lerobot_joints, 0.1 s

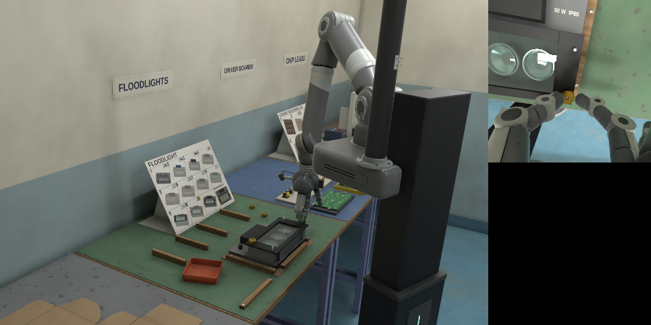R joints 23 53 13 134 59 -15 -5, 382 -48 110, 1 0 -100, 49 -87 0, 16, tips 0 -21 176, 30 125 156, 0 19 178, -30 125 157. Torso joints 989. Base. Camera -790 1114 830, 76 -57 -31, -59 -81 4
{"j1.pos": 22.7, "j2.pos": 53.4, "j3.pos": 13.2, "j4.pos": 134.5, "j5.pos": 58.6, "j6.pos": -14.8, "j7.pos": -4.9, "grip.pos": 11, "thumb_x.pos": 0.0, "thumb_y.pos": -21.0, "thumb_z.pos": 175.9, "index_x.pos": 30.3, "index_y.pos": 124.8, "index_z.pos": 156.5, "middle_x.pos": 0.0, "middle_y.pos": 18.8, "middle_z.pos": 178.4, "ring_x.pos": -30.3, "ring_y.pos": 124.6, "ring_z.pos": 157.0, "t1.pos": 989.0, "forward.pos": 0.0, "left.pos": 0.0, "turn_left.pos": 0.0}

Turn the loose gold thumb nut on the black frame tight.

{"j1.pos": 16.5, "j2.pos": 52.6, "j3.pos": 7.8, "j4.pos": 134.1, "j5.pos": 47.6, "j6.pos": -10.5, "j7.pos": -20.3, "grip.pos": 5, "thumb_x.pos": 0.0, "thumb_y.pos": -16.5, "thumb_z.pos": 175.9, "index_x.pos": 30.3, "index_y.pos": 124.8, "index_z.pos": 156.4, "middle_x.pos": 0.0, "middle_y.pos": 13.3, "middle_z.pos": 178.4, "ring_x.pos": -30.3, "ring_y.pos": 124.7, "ring_z.pos": 157.4, "t1.pos": 988.9, "forward.pos": 0.0, "left.pos": 0.0, "turn_left.pos": 0.0}
